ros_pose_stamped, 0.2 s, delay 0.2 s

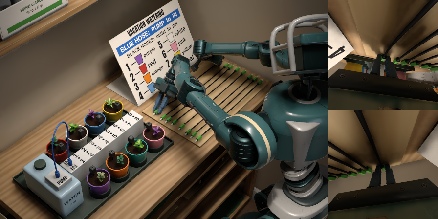R 648 -247 25, 13 -68 -72, 98 19 0, 14. L 566 163 26, -14 67 -73, -98 -20 0, 14. Base. Camera -636 1100 1488, 56 -45 -69, -62 -78 1
right_pose: {position: {x: 0.6476, y: -0.2468, z: 0.0254}, orientation: {x: 0.591, y: 0.716, z: -0.236, w: 0.288}}
right_gripper: {position: 0.0135}
left_pose: {position: {x: 0.5656, y: 0.1628, z: 0.0257}, orientation: {x: -0.721, y: 0.588, z: 0.285, w: 0.232}}
left_gripper: {position: 0.0135}
base: {forward: 0.0000, left: 0.0000, turn_left: 0.000}

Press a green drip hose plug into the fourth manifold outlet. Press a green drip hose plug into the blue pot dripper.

right_pose: {position: {x: 0.6452, y: -0.2399, z: 0.0538}, orientation: {x: 0.605, y: 0.720, z: -0.217, w: 0.260}}
right_gripper: {position: 0.0000}
left_pose: {position: {x: 0.5657, y: 0.1644, z: 0.0548}, orientation: {x: -0.739, y: 0.593, z: 0.248, w: 0.199}}
left_gripper: {position: 0.0000}
